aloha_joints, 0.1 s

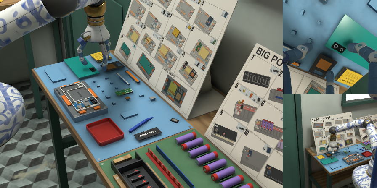R joints -150 -62 -108 96 -62 72 -35, 534 122 48, -1 -1 -100, -3 100 -1, 79, tips 0 -47 146, 41 24 146, -41 24 146. Torso joints 480. Base. Camera 41 -1073 717, 42 74 -53, 87 -49 0
[-2.621, -1.075, -1.890, 1.676, -1.077, 1.250, -0.607, 0.55, 0.000, -0.047, 0.146, 0.041, 0.024, 0.146, -0.041, 0.024, 0.146, 0.480, 0.000, 0.000, 0.000]

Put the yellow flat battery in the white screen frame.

[-2.764, -1.120, -1.917, 1.530, -1.088, 1.280, -0.603, 0.56, 0.000, -0.048, 0.147, 0.041, 0.023, 0.147, -0.041, 0.024, 0.146, 0.480, 0.000, 0.000, 0.000]
